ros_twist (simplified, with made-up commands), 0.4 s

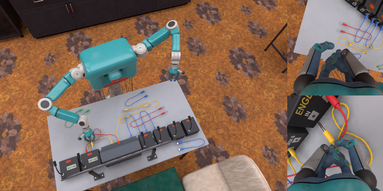R 472 -377 35, 53 -5 -85, -84 8 -53, 0, tips 0 18 96, 7 0 121, 0 -16 68, -8 0 121. L 361 415 293, 38 -17 -91, 82 -38 42, 0, tips 0 -18 96, 12 0 123, 0 16 68, -12 0 123. Base. Camera 1033 -185 1659, -42 21 -88, 42 91 1

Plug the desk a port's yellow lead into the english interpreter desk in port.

right_twist: {linear: {x: 0.033, y: -0.004, z: -0.001}, angular: {x: 0.00, y: 0.00, z: 0.00}}
right_gripper: {position: 0.000}
right_thumb: {thumb_x: 0.000, thumb_y: 0.000, thumb_z: 0.000}
right_index: {index_x: 0.000, index_y: 0.000, index_z: 0.000}
right_middle: {middle_x: 0.000, middle_y: 0.000, middle_z: 0.000}
right_ring: {ring_x: 0.000, ring_y: 0.000, ring_z: 0.000}
left_twist: {linear: {x: 0.000, y: 0.000, z: 0.000}, angular: {x: 0.00, y: 0.00, z: 0.00}}
left_gripper: {position: 0.000}
left_thumb: {thumb_x: 0.000, thumb_y: 0.000, thumb_z: 0.000}
left_index: {index_x: 0.000, index_y: 0.000, index_z: 0.000}
left_middle: {middle_x: 0.000, middle_y: 0.000, middle_z: 0.000}
left_ring: {ring_x: 0.000, ring_y: 0.000, ring_z: 0.000}
cmd_vel: {linear: {x: 0.000, y: 0.000}, angular: {z: 0.000}}
